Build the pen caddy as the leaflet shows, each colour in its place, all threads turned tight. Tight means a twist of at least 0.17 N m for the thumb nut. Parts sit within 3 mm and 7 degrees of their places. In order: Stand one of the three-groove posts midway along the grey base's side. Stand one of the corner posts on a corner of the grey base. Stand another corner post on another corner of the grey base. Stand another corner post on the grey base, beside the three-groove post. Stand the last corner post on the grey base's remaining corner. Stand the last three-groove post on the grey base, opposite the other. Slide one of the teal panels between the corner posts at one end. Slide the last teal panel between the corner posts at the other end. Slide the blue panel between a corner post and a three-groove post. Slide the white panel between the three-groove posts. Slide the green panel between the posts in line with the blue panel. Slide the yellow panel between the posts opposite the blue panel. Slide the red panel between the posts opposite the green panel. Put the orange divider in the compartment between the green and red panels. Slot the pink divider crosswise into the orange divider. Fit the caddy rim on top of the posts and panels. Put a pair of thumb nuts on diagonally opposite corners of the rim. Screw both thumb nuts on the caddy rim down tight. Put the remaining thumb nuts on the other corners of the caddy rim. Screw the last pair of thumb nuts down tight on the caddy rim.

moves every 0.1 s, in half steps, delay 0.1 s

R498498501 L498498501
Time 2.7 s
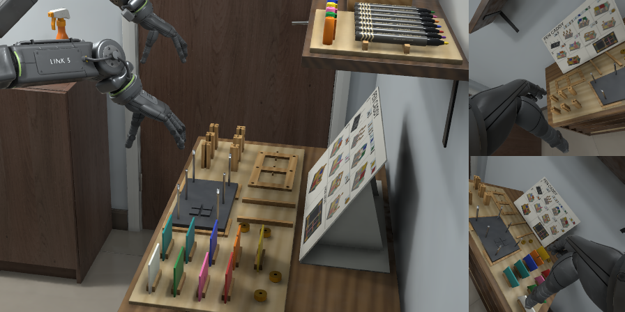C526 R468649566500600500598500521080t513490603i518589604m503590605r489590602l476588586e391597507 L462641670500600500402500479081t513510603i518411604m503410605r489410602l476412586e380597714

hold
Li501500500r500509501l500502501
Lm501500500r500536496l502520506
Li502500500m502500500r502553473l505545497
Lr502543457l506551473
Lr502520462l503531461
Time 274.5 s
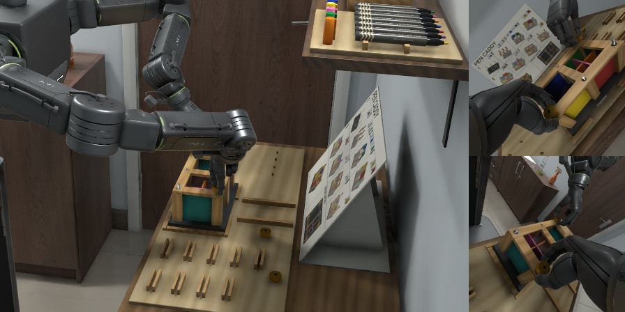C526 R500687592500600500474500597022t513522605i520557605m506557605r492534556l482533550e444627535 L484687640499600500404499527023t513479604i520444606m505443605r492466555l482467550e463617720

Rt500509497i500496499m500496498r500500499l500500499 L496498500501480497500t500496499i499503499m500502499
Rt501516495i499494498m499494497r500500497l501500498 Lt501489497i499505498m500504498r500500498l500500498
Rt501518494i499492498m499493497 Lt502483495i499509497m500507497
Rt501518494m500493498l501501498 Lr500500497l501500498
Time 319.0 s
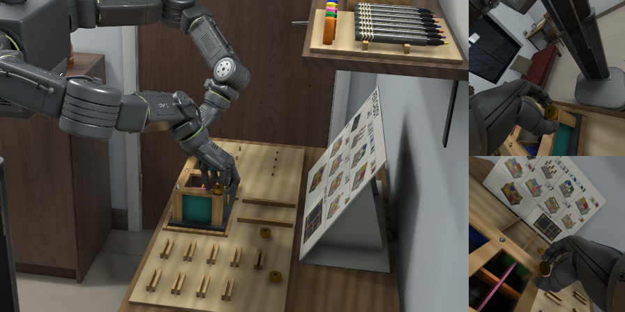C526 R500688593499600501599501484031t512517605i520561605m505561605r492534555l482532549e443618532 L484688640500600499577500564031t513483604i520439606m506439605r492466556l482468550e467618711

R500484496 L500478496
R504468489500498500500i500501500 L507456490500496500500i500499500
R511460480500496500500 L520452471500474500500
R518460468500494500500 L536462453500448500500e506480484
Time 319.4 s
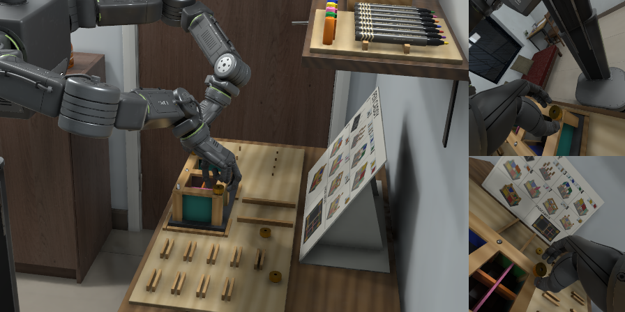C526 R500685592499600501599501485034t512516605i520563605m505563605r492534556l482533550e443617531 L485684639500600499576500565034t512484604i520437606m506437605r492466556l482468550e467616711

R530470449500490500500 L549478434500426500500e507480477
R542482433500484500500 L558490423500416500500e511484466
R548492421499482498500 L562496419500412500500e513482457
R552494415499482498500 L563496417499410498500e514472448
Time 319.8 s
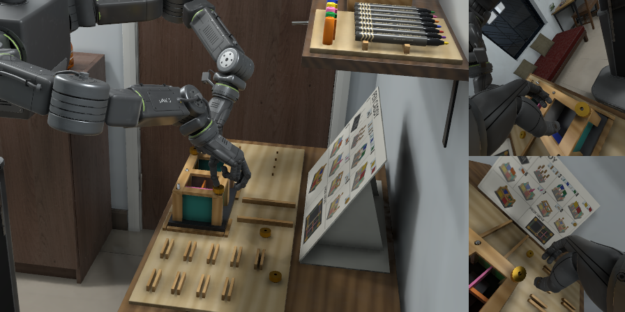C526 R506681584499600501600501491034t512516605i520563605m505563605r492534556l482533550e439614527 L493681629500600500545500589035t512484604i520437606m506437605r492466556l482468550e468613708

R552496415499482498500 L565498416499410498500e514464434
R551498413499482498500 L565498416499410498500e512456420
R552498415499482498500 L565498416499410498500
R552498415499482498500 L565498416498410496500e504448388
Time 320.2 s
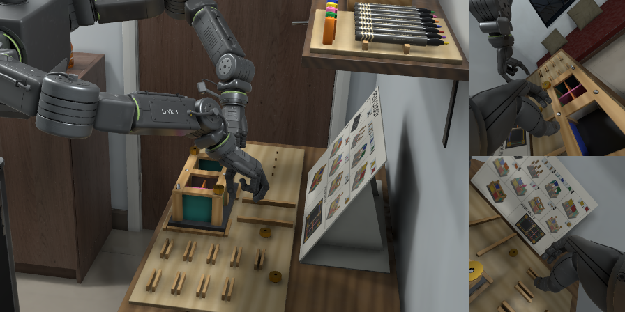C526 R515680570499600500600501502034t512516605i520563605m505563605r492534556l482533550e435614523 L504681615499600501496499600035t512484604i520437606m506437605r492466556l482468550e470608698

R551504418499480498500 L565498416498412496500e496450375
R549514419499480498500 L563498417498412496500e487458361
R547524424499480498500 L560502420498412496500e479472351
R545534429499480498500 L557508426498412496500e475496358
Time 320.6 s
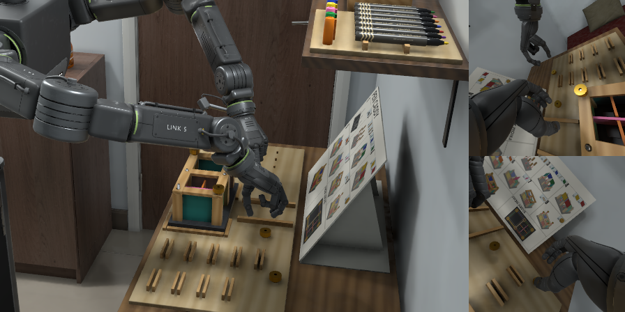C526 R523682556499600500599501513034t512516605i520563605m505563605r492534556l482533550e435615522 L515681602498600501448498586035t512484604i520437606m506437605r492466556l482468550e470599679

R535552442 L551520433498418496500e474524375
R525568458499492498500 L544534443498426496500e482558396
R517574475 L536562453498448496500e491596427
R509572485 L527590463498470496500e498630452
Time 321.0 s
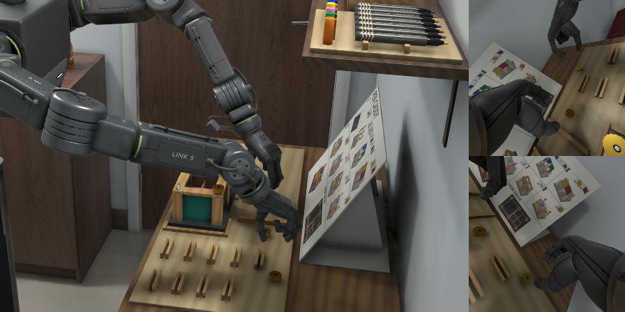C526 R529691546499600501598501520034t512516605i520563605m505563605r492534556l482533550e437622525 L524685591498600500417498555035t512484604i520437606m506437605r492466556l482468550e467601658

R504562494 L516600477e497636473
R501552497 L507592492e494618483
R498534501 L501562502e494578492
R496516502
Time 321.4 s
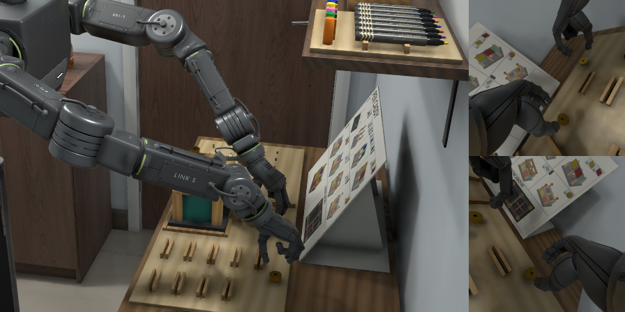C526 R531701545499600501598500521034t512516605i520563605m505563605r492534556l482533550e439629529 L527700586499600500412499548035t512484604i520437606m506437605r492466556l482468550e467620653

L495512504
hold
hold
hold
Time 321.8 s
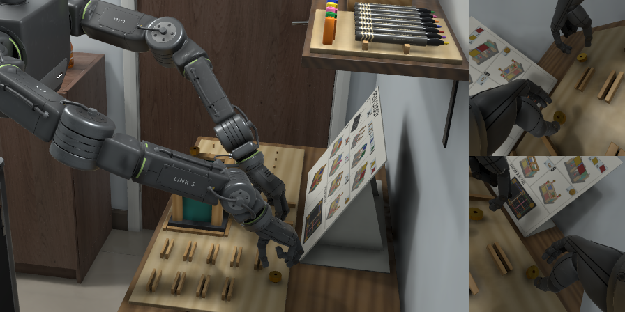C526 R531703545500600500598500521034t512516605i520563605m505563605r492534556l482533550e439630529 L527703586500600500412500547035t512484604i520437606m506437605r492466556l482468550e466624652

L497498503
hold
R496496506
hold
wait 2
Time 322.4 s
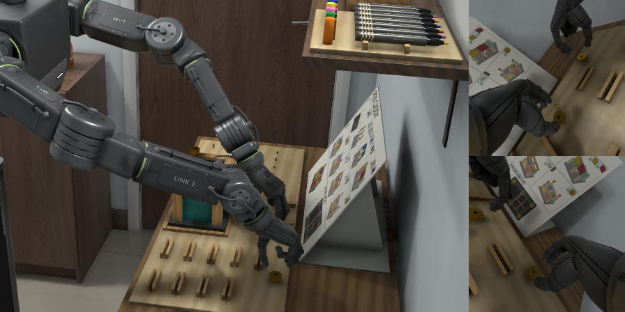C526 R531703545500600500598500521034t512516605i520563605m505563605r492534556l482533550e440630529 L527703586500600500412500547035t512484604i520437606m506437605r492466556l482468550e466625652

R497516503 L497516503
R497534503t501503500i500497500m500497500 L498534505502498499500t500497500i500504500m500503500e489546494
R495548504t501506500i500491500m500492500 L498546505t500492500i500506500m500509500e485562491
R496548506i500495500m500490500 L498548505t500490500i500506500m500508500e481566493
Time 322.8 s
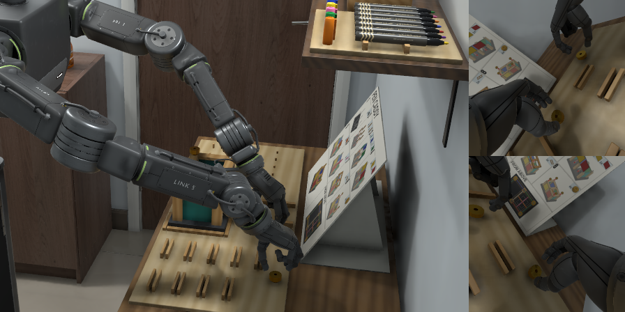C526 R531706545500600500598500521031t512518605i520561605m505561605r492534556l482533550e440632530 L527706586500600500412500547031t513483604i520439606m506439605r492466556l482468550e466627652

R496532506t500505500i500494500m500495500 L496534506t500496500i500506500e487546495
Rt500504500i500496500m500496500 Li500505500m500504500
Rt500505499i500497499m500498499 Lt501496499i500503499m500503499
R496502502t501510497i499495498m500496498r500500498l500500498 Lt501491498i499504498m499505498r500500498l501499498
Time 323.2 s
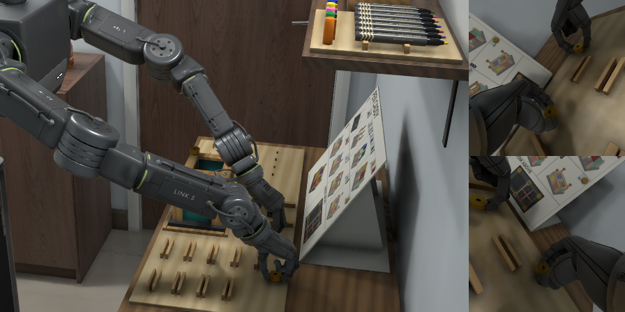C526 R531711545500600500598500521020t513522605i520555606m505554606r492534556l482533550e441636532 L527711587500600501412500547020t512478605i520445606m506445606r492466556l482468550e464634651

Rt501515495i499493497m500494497 Lt501490497i499504498
Rt502515495i499492498r500500497l501500498 Lt501488497i499506499m500507498r500500497l501500498
Rt502515496i499491498m500493498l501501498 Lt501487497i499507499l500500498
R497484503r500500498 L497488503t500489497i499506498m500506498r500500498l500500498
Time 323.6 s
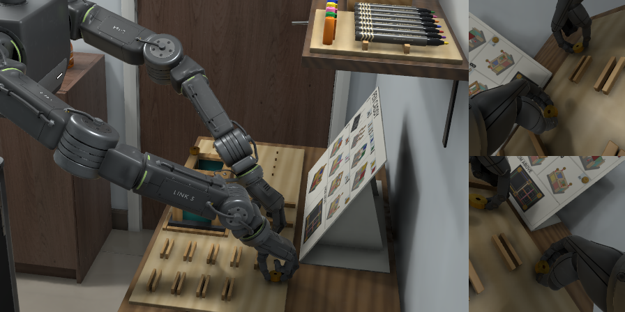C526 R530711545500600500598500521018t513524604i520555605m505553604r492534553l482533548e441636532 L527711587500600501412500547018t513477604i520445605m505446605r492466553l483467548e464635651

R497456503r500500498l500500498 L497468503t501487497i499507498m500507498r500500498l500500498
R497418503 L497442503t501489497i499505498m500506498r500500498l500500498e515468528
R495380504r500500498l500500498 L495416504r499500498e522464538
R488364512500496500500 L493400510r499500498l500499498e524462548
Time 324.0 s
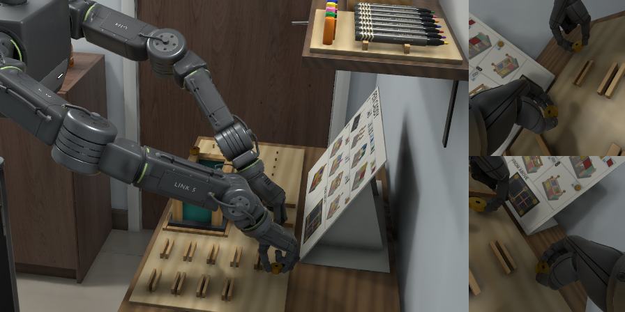C526 R531704545500600500598500521018t513523604i521555605m505553605r492534551l482533545e440633530 L527706587500600501412499547018t513477604i520446605m506446606r492467551l482467545e465632653

R473368523500490500500r500500498l500501498 L490390518498498501500r500499498e526460556
R456392539500474500500 L487392530498496501500t501487496i499506498m499507497e523454566
R440422556500450500500 L480400544500494500500t501485496i499507499r500499499l500499499e521452576
R423452572500430500500t502516495i498488496r500501499l500501499e466490469 L472418563500488500500t501484495i499508498m499508496r500499499e521448585
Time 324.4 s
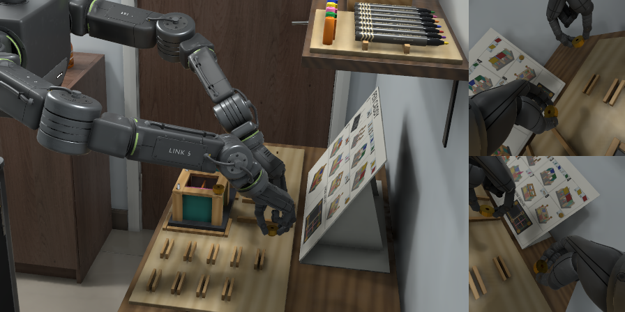C526 R528686548500600500597500526016t513524604i521555606m505551604r492534549l482534544e436621523 L526692589500600500411500546018t513477604i520446605m506446605r492466549l482466544e470624663

R410474587500418500500 L464442585500484500500e514454595
R402486595500412500500m500499499 L458464600500480500500e509460601
R396494600501410502500t504514496m500497499r499501499 L454484611498478501500r499499499e503474604
R394498601501410502500 L453496614499478503500e497480600
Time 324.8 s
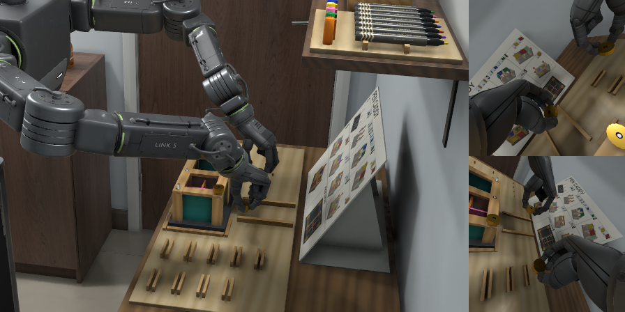C526 R513680562500600499574500567012t511527603i521555606m505547603r492535548l482535543e430619518 L521680602501600500407501537018t513476604i520446605m505447605r492465548l482465543e472616678

R396498600501412502500t505512497m500498500 L453500614501476502500e491482596
R396500600503412501500t504510497i497489497r500501499 L452502612501478502500
R396500600503410501500t504509498i498490498m500501501 L453502609501478502500
R396498600503412501500t503507498i498491498m500502501 L455504604501480502500
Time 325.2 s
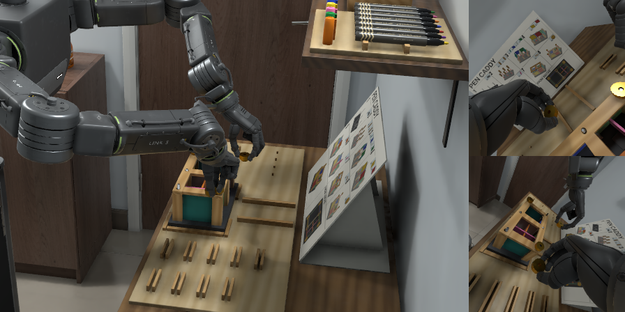C526 R496680578501600499534501594012t513526604i520556606m505545603r491536547l482535543e428622517 L513679620501600499403501525018t513476604i520446605m505446605r491464547l482465543e471613695

R399500596501414502500t502505499i499491498m500503501e529512526 L459506593501482502500
R414506583501426502500t502504499i499492498m500503501r500500501l500500501e533508529 L468512576501486502500
R438520561501446502500t501503499i499493498m500503501r500500502 L476522555501490502500t500484495
R462524537501468502500t501503499i499494498r500499502l501499502 L484524532
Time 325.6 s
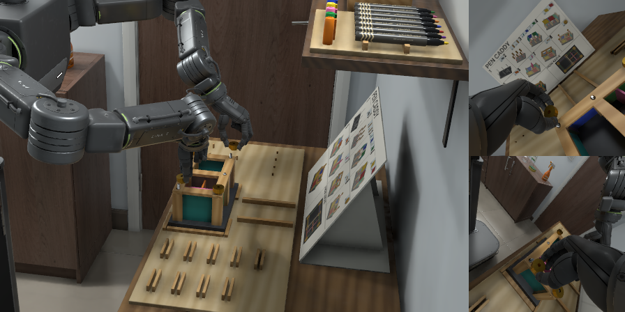C526 R481680592501600499489501599015t514524604i521555606m505548604r491536547l482535543e432624520 L507680634501600499401501516018t513476604i520446605m505446605r491464547l482465543e468612708

R480518518r500499502l501499502 L491516515501496502500
Rt501508498i499494498m500499499
Rt502513497i498492498m500497499
Rt502515496i498491497m500496498r500501498l500501499
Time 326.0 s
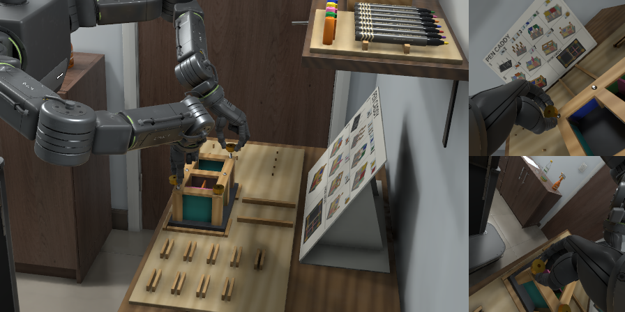C526 R478683596500600499479501598016t514523604i520554605m505550604r492535550l482534545e434625522 L506683637500600499401500514018t512476604i520446605m505446605r491464547l482465543e467614711

Rt502515496i498490497
Rt502512496i499489497l500501498
Rt502510497i499490497
R499500498t502508498m500501501
